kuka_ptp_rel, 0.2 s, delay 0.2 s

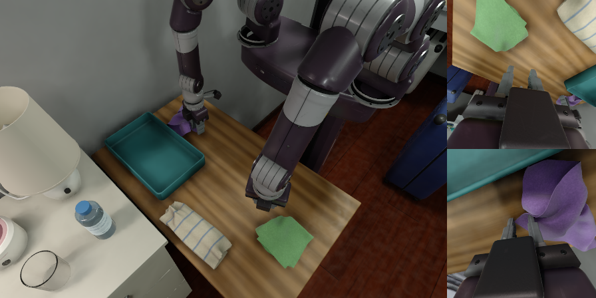R joints 19 19 85 75 -34 1 24, 283 -271 18, -1 -1 -100, -17 -99 1, 28. L joints -5 36 30 91 11 35 20, 408 133 142, -20 -9 -98, 42 -91 0, 34. Torso joints 810. Base. Camera 706 275 790, -43 -42 -80, -68 73 -2

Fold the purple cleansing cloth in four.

; hold
